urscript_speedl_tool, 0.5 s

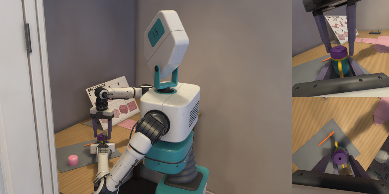R -231 810 1608, 0 100 -1, 96 0 -29, 74. L -234 859 1608, -14 31 94, 99 0 15, 58. Base. Camera 913, 1 33 94, 100 -2 0

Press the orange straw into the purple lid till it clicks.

speedl(in_tool([0.021, -0.003, -0.023, 0.07, -0.10, 0.12]), a=5) # right
rq_move(107) # right
speedl(in_tool([0.000, 0.000, 0.000, 0.00, 0.00, 0.00]), a=5) # left
rq_move(159) # left
set_base([0.000, 0.000, 0.000])
